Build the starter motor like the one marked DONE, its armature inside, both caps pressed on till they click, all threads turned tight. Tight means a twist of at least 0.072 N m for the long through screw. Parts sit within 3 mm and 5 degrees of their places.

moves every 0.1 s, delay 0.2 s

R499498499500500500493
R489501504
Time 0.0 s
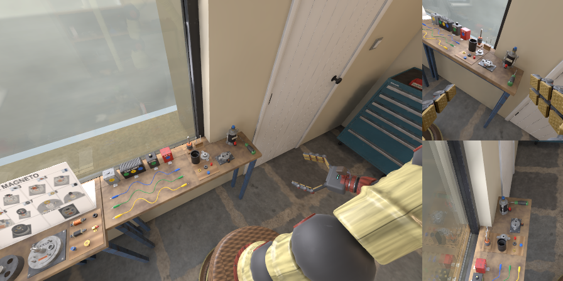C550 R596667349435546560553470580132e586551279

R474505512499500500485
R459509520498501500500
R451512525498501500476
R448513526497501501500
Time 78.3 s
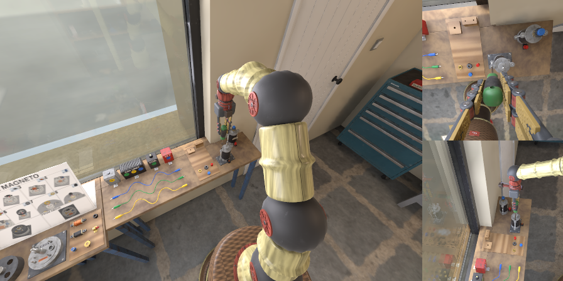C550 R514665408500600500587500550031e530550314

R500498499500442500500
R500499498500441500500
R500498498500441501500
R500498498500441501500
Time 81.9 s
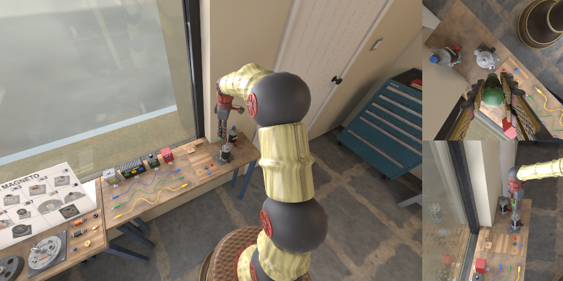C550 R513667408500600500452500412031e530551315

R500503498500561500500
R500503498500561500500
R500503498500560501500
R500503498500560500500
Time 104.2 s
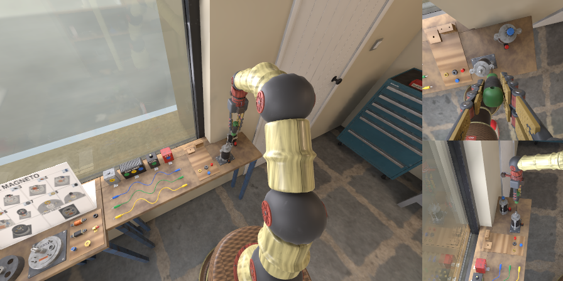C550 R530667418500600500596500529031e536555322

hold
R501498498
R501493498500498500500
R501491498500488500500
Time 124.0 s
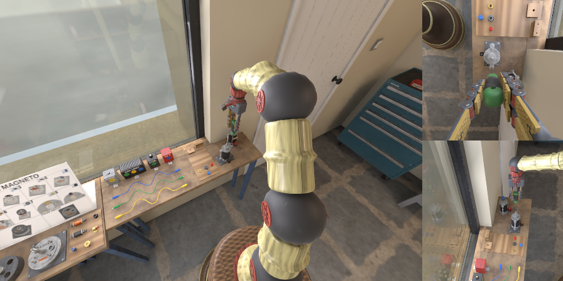C550 R529666416500600501430500571031e536553319

R502498497500441500500
R502498497500448500500
R501498498500459500500
R501498499500476500500
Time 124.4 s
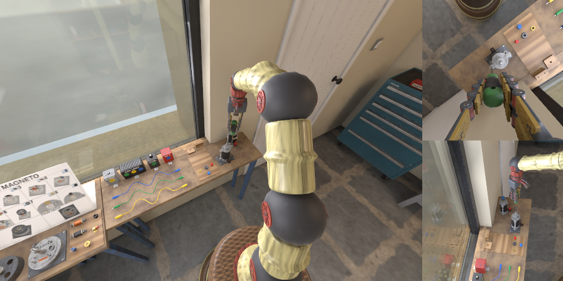C550 R529666415500600500400500493031e536553319

hold
hold
hold
R500500499
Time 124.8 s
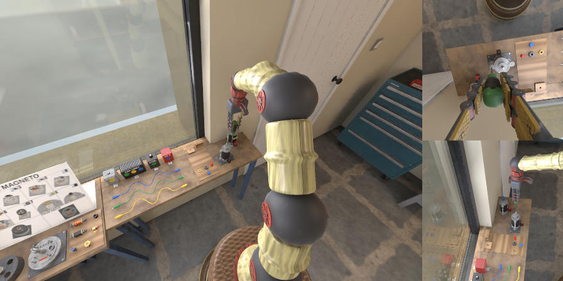C550 R530666415500600500407500464031e536553319

R500502499
R500504499
R500504499500501500500
R500503499501512501500
R499502499501525501500
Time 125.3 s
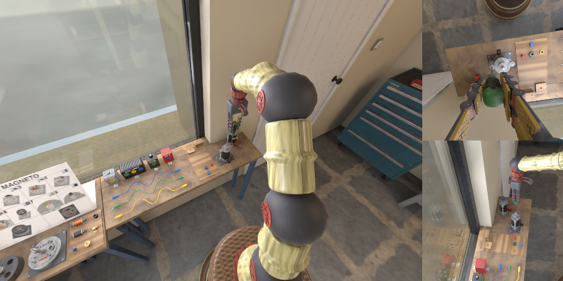C550 R529668415500600500407500464031e536554320

R499502499500541501500
R499502500500554500500
R499502500500560501500
R499502500501559501500
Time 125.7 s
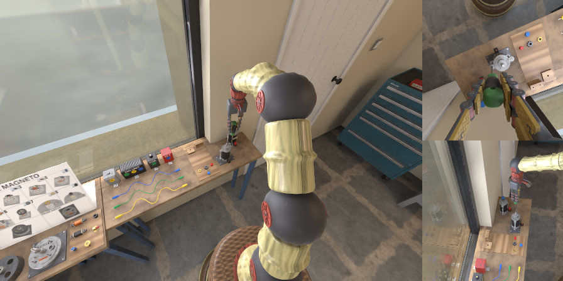C550 R529668416500600500400500508031e535554321

R500502500501549501500
R500502500500536501500
R500501499500519501500
R500501498501507501500
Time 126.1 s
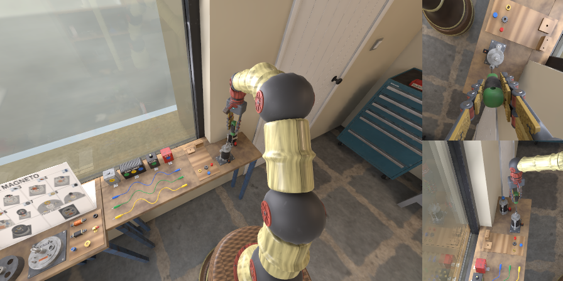C550 R529668417501600500433500575031e535555321

hold
hold
R500502500500509501500
R501502500500520501500
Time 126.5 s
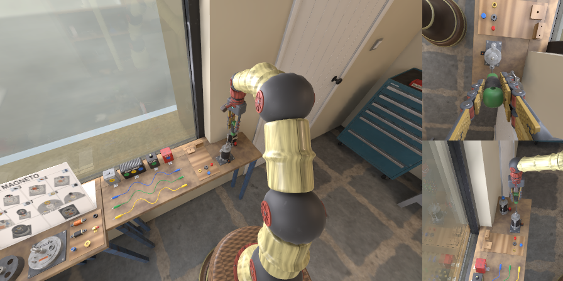C550 R529668417501600500442500582031e535555321

R501502500500532501500
R501502499501539500500
R501502499501536500500
R501502499501527500500
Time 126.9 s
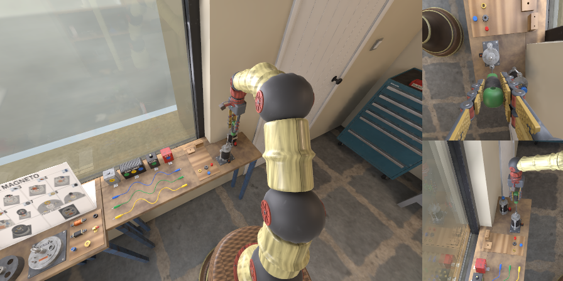C550 R529668417500600500472501596031e535555321

R501502499501515501500
hold
hold
R500502499500501500500
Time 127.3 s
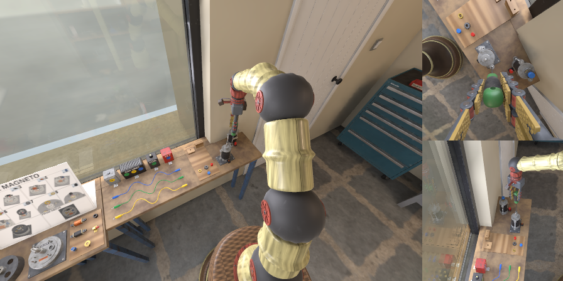C550 R530668417500600500503500600031e536555322

hold
hold
R501502498501512501500
R501502498501524500500
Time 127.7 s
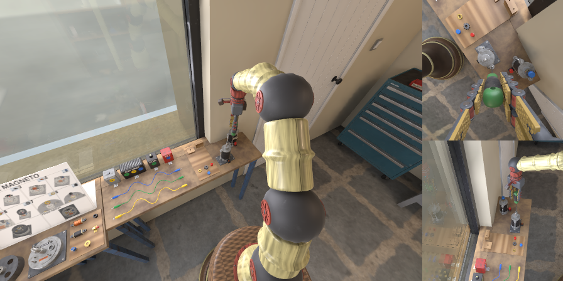C550 R529668417501600500504500600031e536555322

R501502499501529500500
R501502499500527500500
R501502499500518501500
hold
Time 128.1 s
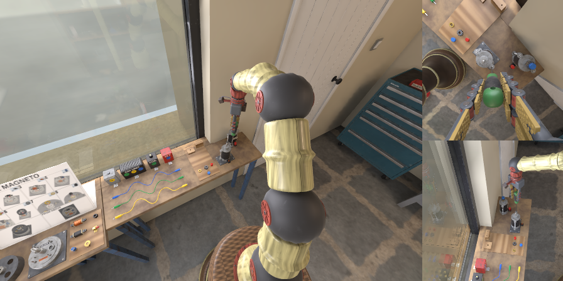C550 R530668417501600500533500594031e536555322

hold
hold
R501495499
R501488499500499500500
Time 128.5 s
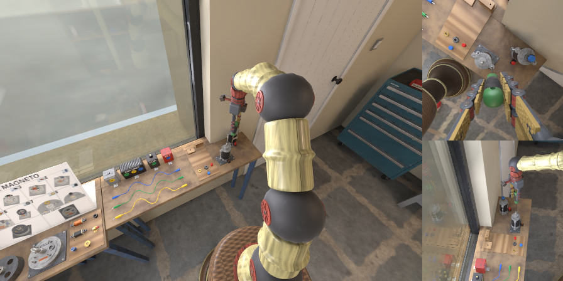C550 R530668417500600500542500591031e536555322

R500487498500487500500
R500489496501472500500
R501498491500456500500
R502498490500445500500
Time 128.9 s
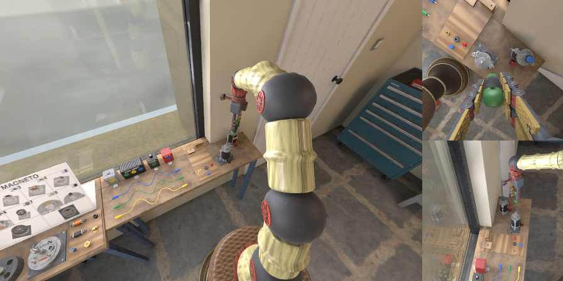C550 R530665417500600500530500595031e536554319

R501499487500440500500
R500499483499440500500
R498498480499440500500
R494498479499440500500
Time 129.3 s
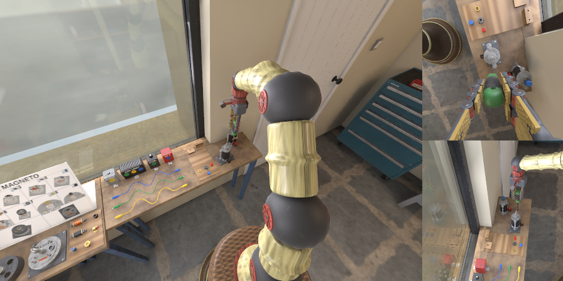C550 R530665412500600501453499588031e536551315

R490498480500440501500
R486498482500439501500
R483498486500439500500
R481498492500440500500
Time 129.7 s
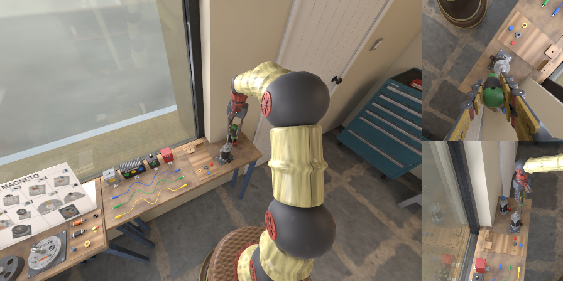C550 R527665405500600500402499520031e535548310

R481499498499440500500
R482499502499440500500
R485499505500439500500
R489498507500439501500
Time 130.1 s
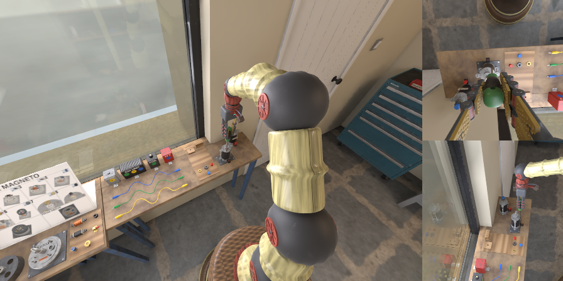C550 R519665403500600500423500436031e532548310

R493497508500440501500
R496498507501442501500
R499498505501449501500
R500498503501461501500
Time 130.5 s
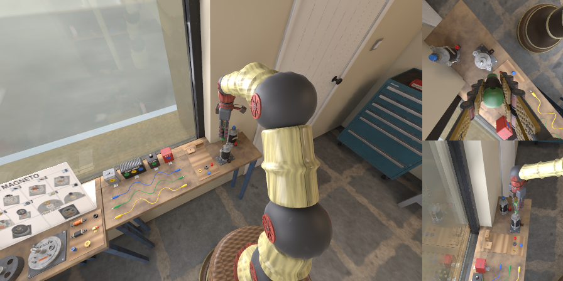C550 R514665406500600499500499400031e530550312

R501498501500478500500
R501498499500492500500
Re498500508
R501498498500500500500
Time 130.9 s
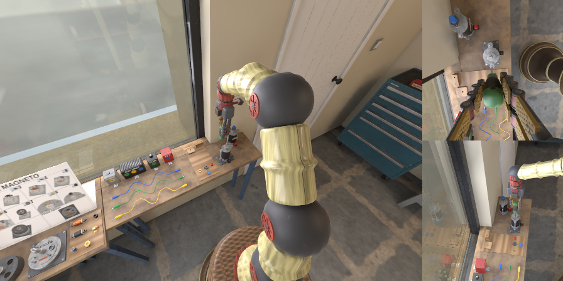C550 R514665407500600500546500411031e530550313

R501499499
hold
R502502499
R502506499
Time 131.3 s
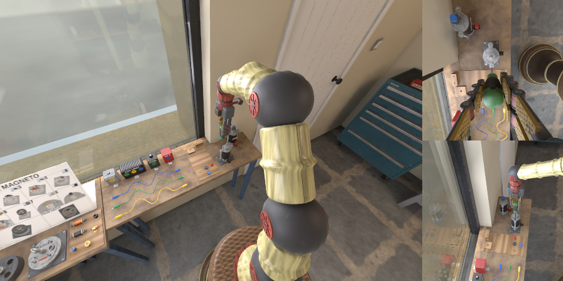C550 R514665407500600500546500411031e530550313

R502507499
R501506500500502500500
R501503499500512500500
R500503498500525500500
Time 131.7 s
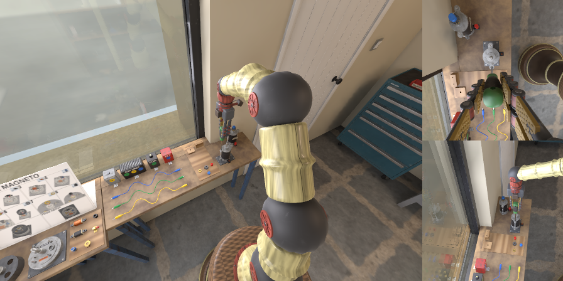C550 R514668407500600500546500411031e530551315

R500502498500540500500
R499502498500553500500
R499502498500559500500
R499502498500560500500
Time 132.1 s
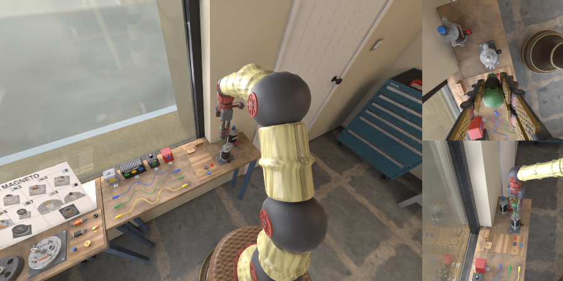C550 R514668407500600500504500400031e530551315

R499502498501560500500
R499502498501560500500
R499502499500560500500
R499502499500558500500
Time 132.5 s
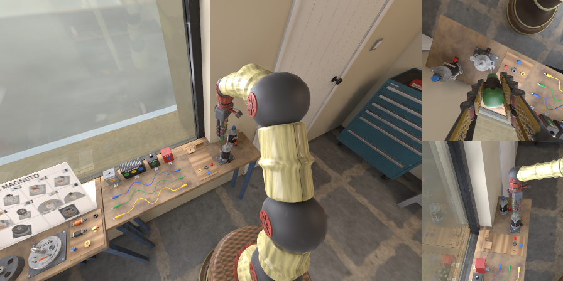C550 R513668407500600500426500432031e530551315

R500502499500549501500
R500502499500536501500
R500502499500520501500
R500502498
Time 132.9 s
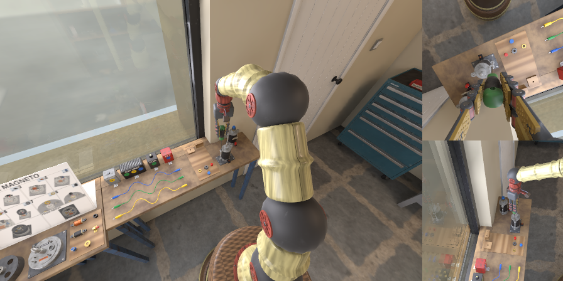C550 R513668408500600500400500501031e529551315

hold
hold
R500502499500510501500
R500502499500518501500
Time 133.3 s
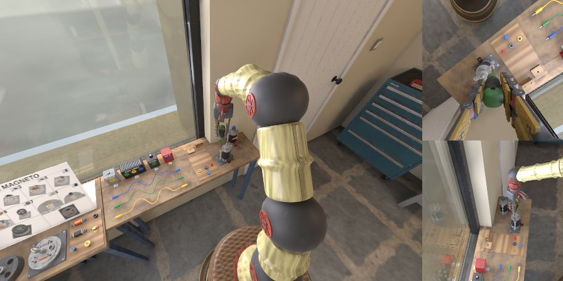C550 R512668408501600500401501511031e529551315

R500502499500521501500
R500502499500520501500
R501502498500514501500
hold
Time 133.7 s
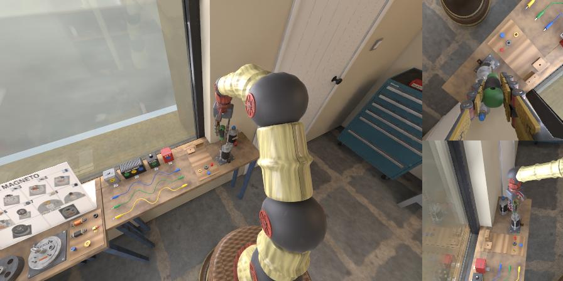C550 R512668408501600500406501533031e529551315

hold
R500502498
R500499498
R502487497500501501500
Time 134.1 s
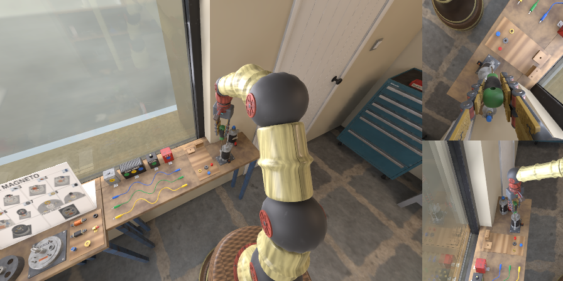C550 R512668408501600500408501540031e529551315

R506471494501499501500
R517454492503496500500
R528456489503492499500
R538471497504489498500
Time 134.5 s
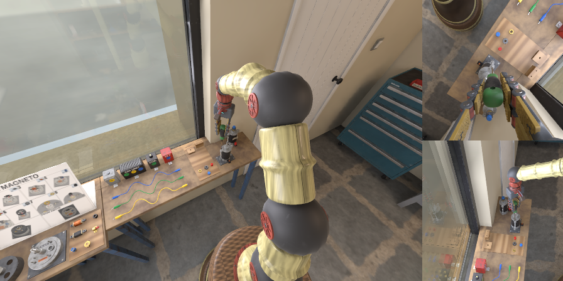C550 R514661406500600501408499539031e532547307

R544486509504487498500
R546504519504485498500
R544515525505484498500
R539522526507484499500
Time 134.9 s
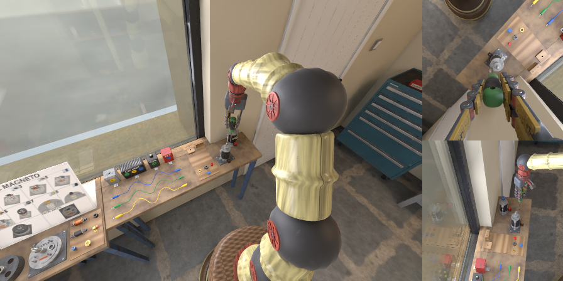C550 R530650408501600508403499523031e537544306

R535524526508484499500
R531528525508483499500
R527531527508483500500
R523534529507483501500
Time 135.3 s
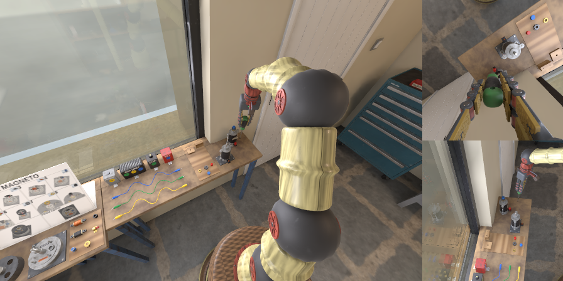C550 R546661419499599516400499499031e543549312

R521535531507484501500
R518536532507485501500
R513537532507485501500
R507537532506487501500
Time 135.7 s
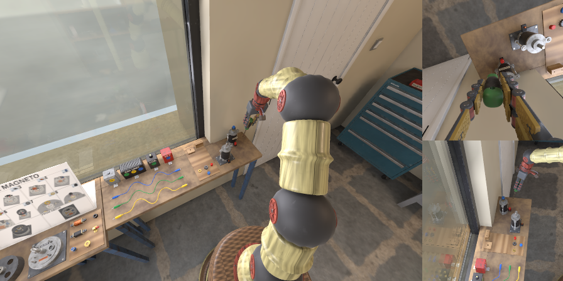C550 R556676431493597524403499475031e549559324

R501536531506489502500
R494530526505492501500
R490524519503495501500
R491518509502497500500
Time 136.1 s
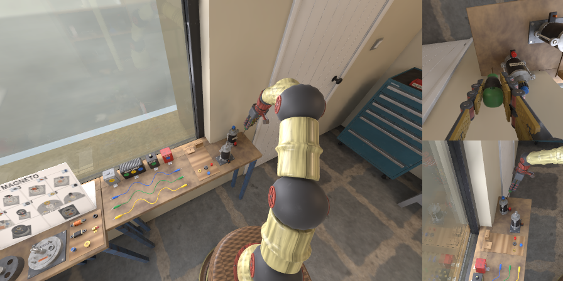C550 R559692445486595529409499458031e553573336

R496516501501499500500
R500512495500500500500
R503508491498500499500
R506509486496500498500
